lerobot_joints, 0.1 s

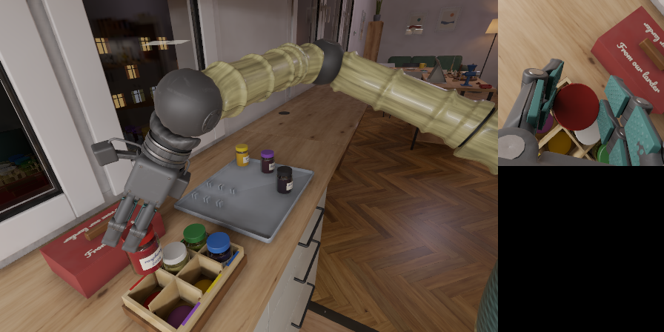R joints 111 24 83 103 81 68 59, 784 118 1102, 51 23 -83, 42 -91 1, 49. Torso joints 581. Base. Camera 486 338 1363, 31 -83 -46, -94 -32 -4
{"j1.pos": 111.3, "j2.pos": 23.6, "j3.pos": 83.0, "j4.pos": 102.8, "j5.pos": 80.6, "j6.pos": 68.4, "j7.pos": 58.9, "grip.pos": 44, "t1.pos": 581.3, "forward.pos": 0.0, "left.pos": 0.0, "turn_left.pos": 0.0}

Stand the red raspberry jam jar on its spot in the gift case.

{"j1.pos": 111.1, "j2.pos": 22.5, "j3.pos": 82.9, "j4.pos": 101.8, "j5.pos": 80.3, "j6.pos": 68.0, "j7.pos": 59.1, "grip.pos": 31, "t1.pos": 581.4, "forward.pos": 0.1, "left.pos": 0.0, "turn_left.pos": 0.0}
